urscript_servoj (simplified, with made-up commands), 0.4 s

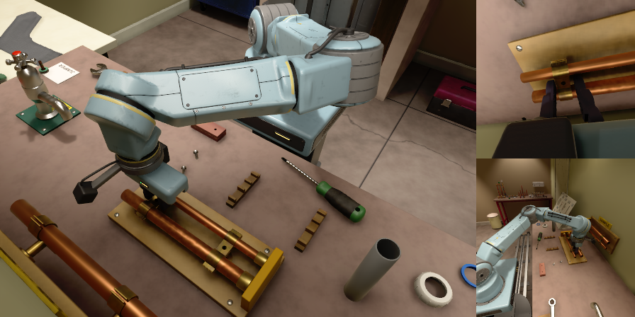R joints 128 -71 91 94 37 107 104, 595 88 60, 0 0 -100, 0 100 0, 26. Torso joints 449. Camera 783 394 530, -55 -37 -75, -59 81 3
servoj([2.2411, -1.2455, 1.5799, 1.6380, 0.6535, 1.8687, 1.8150])
rq_move(162)
set_torso([0.449])

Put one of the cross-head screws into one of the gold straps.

servoj([2.2361, -1.2229, 1.5704, 1.6433, 0.6388, 1.8690, 1.8030])
rq_move(163)
